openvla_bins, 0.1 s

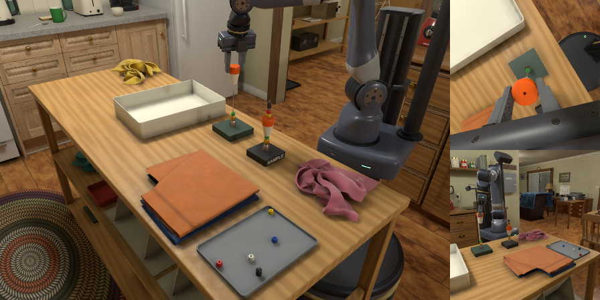R 30 -272 1153, -7 73 68, 93 -19 31, 38. Base. Camera 621, 0 -85 -52

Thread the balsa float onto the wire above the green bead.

128 128 130 128 128 128 73 128 128 128
